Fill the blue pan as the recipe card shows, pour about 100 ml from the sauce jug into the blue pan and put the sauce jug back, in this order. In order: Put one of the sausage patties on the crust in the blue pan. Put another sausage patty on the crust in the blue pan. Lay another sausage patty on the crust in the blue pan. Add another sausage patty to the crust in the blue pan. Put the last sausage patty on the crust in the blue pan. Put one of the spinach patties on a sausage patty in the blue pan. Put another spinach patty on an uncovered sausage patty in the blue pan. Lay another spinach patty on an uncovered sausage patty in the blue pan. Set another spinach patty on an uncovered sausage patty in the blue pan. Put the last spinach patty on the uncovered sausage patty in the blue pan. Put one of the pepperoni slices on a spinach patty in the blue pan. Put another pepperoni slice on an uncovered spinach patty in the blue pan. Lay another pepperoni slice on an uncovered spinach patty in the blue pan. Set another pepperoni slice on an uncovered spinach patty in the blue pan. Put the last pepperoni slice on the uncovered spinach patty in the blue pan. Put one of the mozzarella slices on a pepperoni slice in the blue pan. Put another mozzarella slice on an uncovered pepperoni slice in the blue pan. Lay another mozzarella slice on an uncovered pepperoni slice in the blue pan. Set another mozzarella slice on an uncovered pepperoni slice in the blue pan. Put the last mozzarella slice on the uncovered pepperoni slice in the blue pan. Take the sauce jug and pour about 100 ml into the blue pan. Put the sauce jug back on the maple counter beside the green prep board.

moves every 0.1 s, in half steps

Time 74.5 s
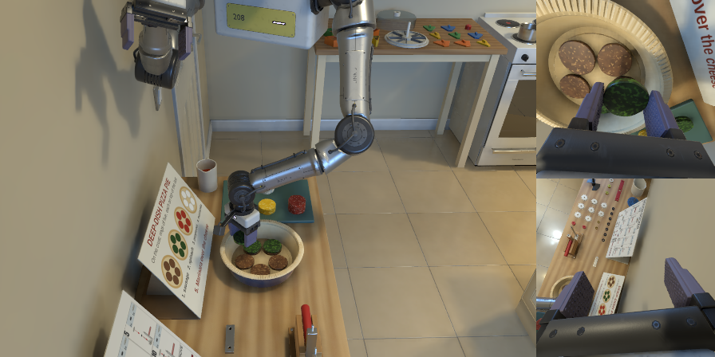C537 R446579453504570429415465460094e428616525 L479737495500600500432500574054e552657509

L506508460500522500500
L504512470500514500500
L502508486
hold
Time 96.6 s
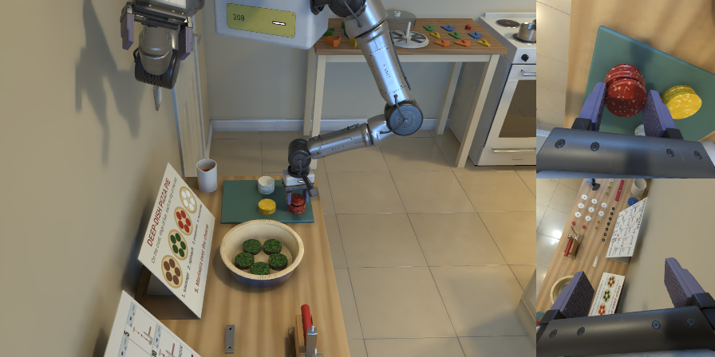C537 R446579454504570429415465460094e428616525 L522744551500600500402500478049e595662548

L478448448500512500500
L470464430500522500500
L468486428500532500500e472496436
L466498428500536500500e466494436
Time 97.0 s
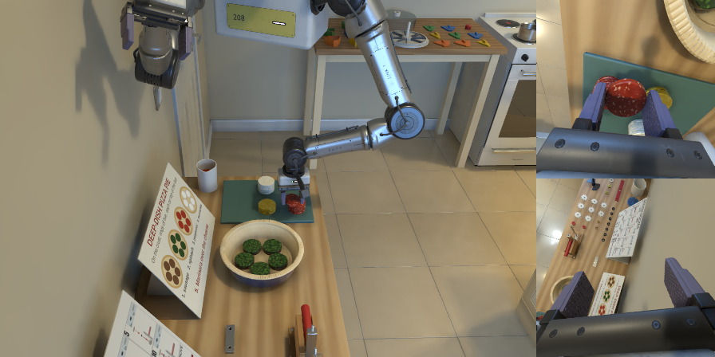C537 R446579454504570429415465460094e428616525 L516736538500600500400500494049e592661538

L468500426500536500500
L468500428502536500500
L468500428500536500500
L468500428500536500500
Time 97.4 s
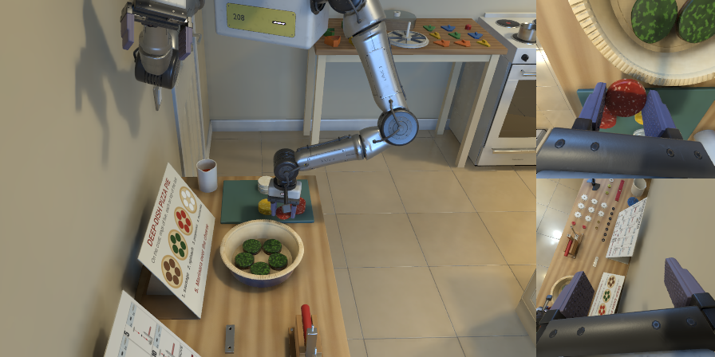C537 R446579453504570429415465460094e428616525 L509737522500600500402500521049e585659527

L470500428500534500500
L470500432500532500500
L472504442500528500500
L480508456500518500500e472492470
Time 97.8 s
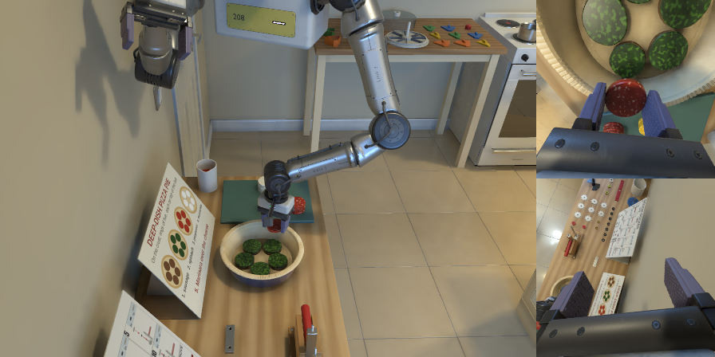C537 R446579453504570429415465460094e428616525 L503737508500600500410500543049e577658518

L488510472500510500500
L494508484
hold
hold
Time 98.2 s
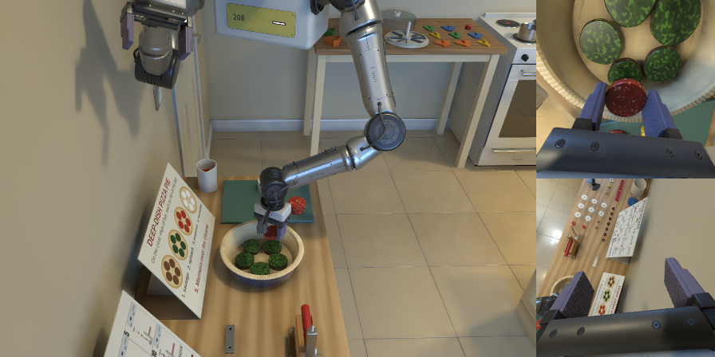C537 R446579454504570429415465460094e428616525 L501739504500600500412500547049e574657515

hold
L502520502
L502540502
L500550504
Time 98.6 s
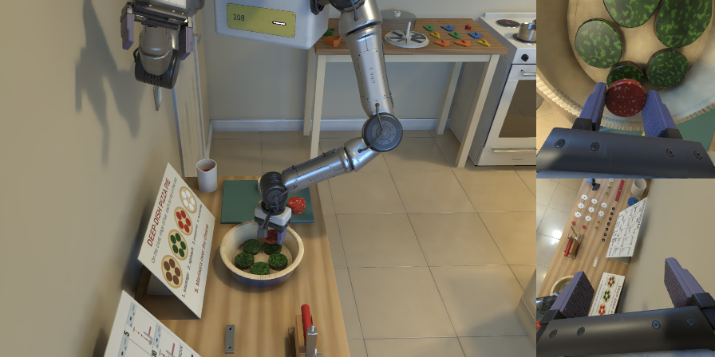C537 R446579454504570429415465460094e428616525 L501744504500600500412500547049e572658516

L500548500
L500536500
L500522500500500500512
L500510500
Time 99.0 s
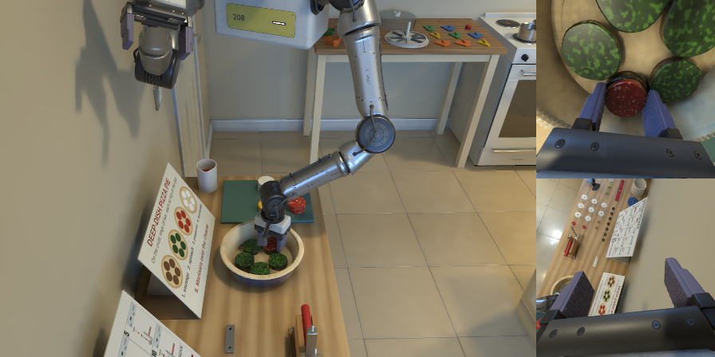C537 R446579453504570429415465460094e428616525 L501751504500600500412500547049e569661519

hold
hold
hold
hold
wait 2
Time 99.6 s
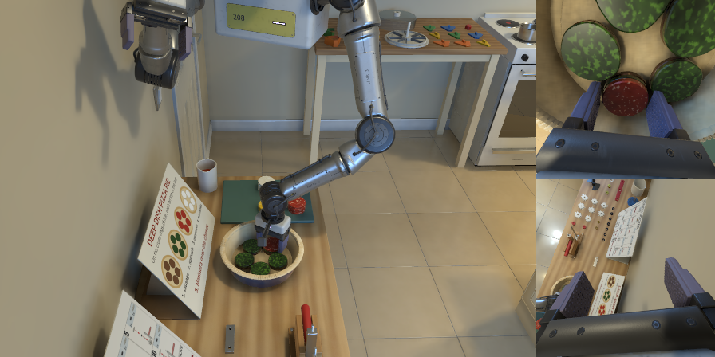C537 R446579453504570429415465460094e428616525 L501751504500600500412500547061e568661519

L500484498
L498464498
L498438498498496500500
L500426508500490500508e534480486
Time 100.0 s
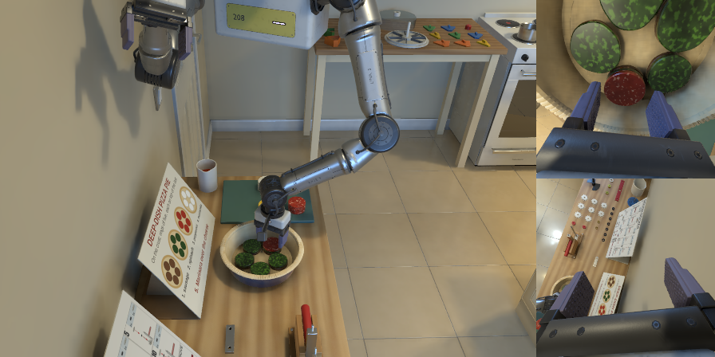C537 R446579453504570429415465460094e428616525 L501744504500600500411500546061e572659517

L514446538500478500500e540490506
L530476568500468500500
L540498590502464500500
L540502588500464500500
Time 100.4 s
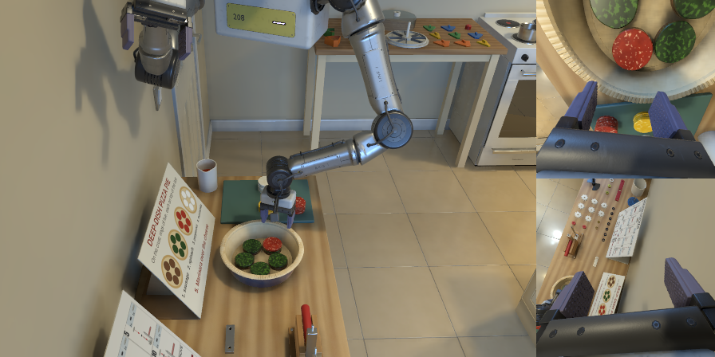C537 R446579454504570429415466460094e428616525 L506736516500600500404500527069e581659523

L538500584500462500500
L538500586500462500500
L540502586500464500500e540504556
L538502586500464500500e538502554
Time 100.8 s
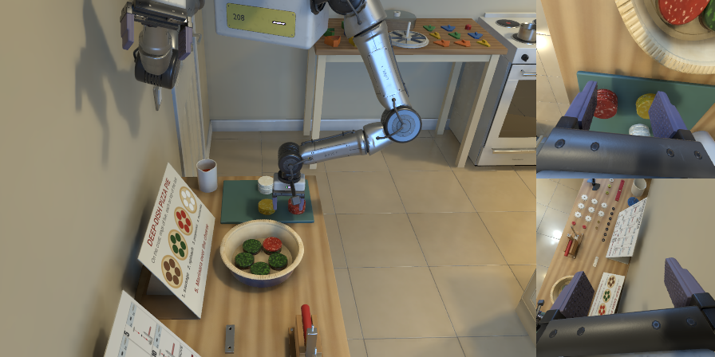C537 R446579454504570429415466460094e428616525 L514736534500600500400500500069e591661535

L536504580500468500500
L532506572500472500500
L524510552500482500500
L514512532500490500500
